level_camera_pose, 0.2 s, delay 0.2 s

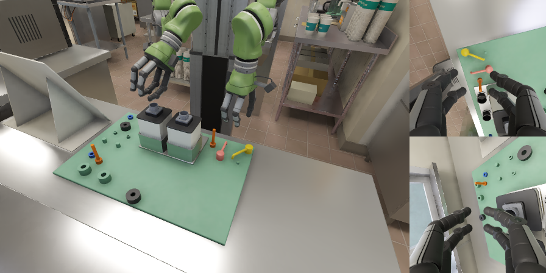R -169 295 546, -48 71 -51, 43 70 57, 22, tips 19 -19 147, 18 19 147, -18 19 147, -18 -19 147. L 115 359 531, 0 100 0, -60 0 -80, 59, tips 18 29 147, 18 -46 152, -18 -30 147, -18 30 146. Base. Camera 1353, 3 64 77, 100 -4 0
R458574386452571449543570557022t500500500i500500500m500500500r500500500 L529590383500600500440500420059t500500500i500500500m500500500r500500500 B500500500

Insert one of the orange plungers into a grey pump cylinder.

R457574385459581457568558545022t500500499r500499500 Lt500500499r500499500
